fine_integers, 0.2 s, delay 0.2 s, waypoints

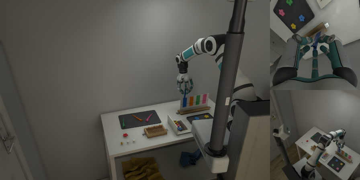R 651 102 988, -10 -13 -99, 98 18 -13, 33, tips 0 -25 146, 24 -7 146, 14 20 146, -14 20 147, -24 -7 146. Base. Camera -698 543 1733, 89 -4 -46, -7 -100 -4
65108,10246,98806,19974,24101,-2601,3312,0,-2451,14609,2410,-717,14644,1406,1987,14613,-1418,2037,14666,-2351,-747,14627,0,0,0

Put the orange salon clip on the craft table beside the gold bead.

64691,10163,101122,20027,24179,-2541,3240,0,-2523,14625,2352,-726,14683,1461,2040,14629,-1412,1964,14702,-2467,-809,14614,11,12,0
